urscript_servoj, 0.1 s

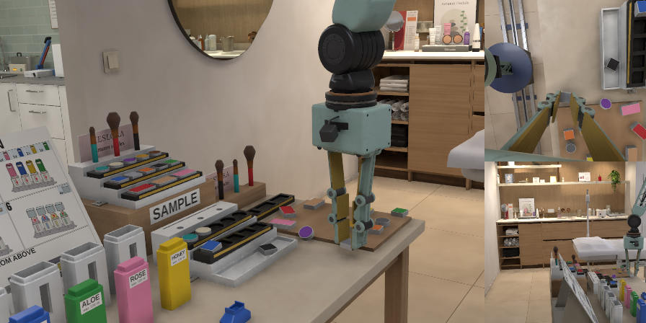R joints 15 26 132 0 21 -93, 556 -142 48, 1 0 -100, 98 -21 1, 27. Torso joints 36. Camera 92 798 455, 58 -77 -25, -81 -59 -5
servoj([0.2643, 0.4589, 2.3072, 0.0030, 0.3668, -1.6252])
rq_move(216)
set_torso([0.036])

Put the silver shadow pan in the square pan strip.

servoj([0.2192, 0.4530, 2.2485, 0.0607, 0.4275, -1.3949])
rq_move(232)
